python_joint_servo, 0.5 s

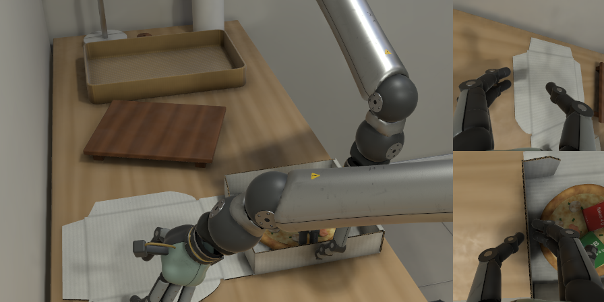R joints 95 -12 -117 94 -68 -17 -74, 477 105 48, 37 -1 -93, 0 -100 1, 13, tips 0 -16 145, 23 15 147, 0 15 147, -23 101 131. L joints 76 32 -91 63 -36 1 -152, 785 143 81, 52 -43 -74, -13 -89 43, 59, tips 0 40 145, 23 -38 146, 0 -38 146, -23 -103 129. Torso joints 790. Base. Camera 817 842 791, -19 -81 -56, -97 23 -1
right.servo_j([1.666, -0.208, -2.036, 1.632, -1.194, -0.305, -1.295])
right.gripper.move(0.013)
right.move_thumb(0.000, -0.016, 0.145)
right.move_index(0.023, 0.015, 0.147)
right.move_middle(0.000, 0.015, 0.147)
right.move_ring(-0.023, 0.101, 0.131)
left.servo_j([1.328, 0.559, -1.586, 1.108, -0.622, 0.014, -2.648])
left.gripper.move(0.059)
left.move_thumb(0.000, 0.040, 0.145)
left.move_index(0.023, -0.038, 0.146)
left.move_middle(0.000, -0.038, 0.146)
left.move_ring(-0.023, -0.103, 0.129)
torso.move(0.790)
base.move(0.000, 0.000, 0.000)

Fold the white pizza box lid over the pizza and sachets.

right.servo_j([1.666, -0.205, -2.036, 1.634, -1.193, -0.306, -1.295])
right.gripper.move(0.000)
right.move_thumb(0.000, -0.011, 0.145)
right.move_index(0.023, 0.005, 0.147)
right.move_middle(0.000, 0.005, 0.147)
right.move_ring(-0.023, 0.103, 0.129)
left.servo_j([1.324, 0.555, -1.588, 1.101, -0.616, 0.014, -2.650])
left.gripper.move(0.060)
left.move_thumb(0.000, 0.039, 0.145)
